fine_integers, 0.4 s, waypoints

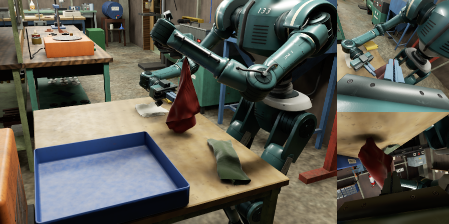R 383 -59 114, -31 93 -20, -95 -31 0, 2. L 392 4 319, -67 -61 -42, -71 69 15, 2. Base. Camera 873 958 518, -37 -85 -37, -92 40 2
38293,-5946,11364,-16098,11709,13152,200,39180,449,31883,8804,-18252,3634,201,0,0,0

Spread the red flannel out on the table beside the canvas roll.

37190,-8049,14302,-16549,12627,12247,297,38207,1388,32144,10123,-17400,4694,299,18,0,0
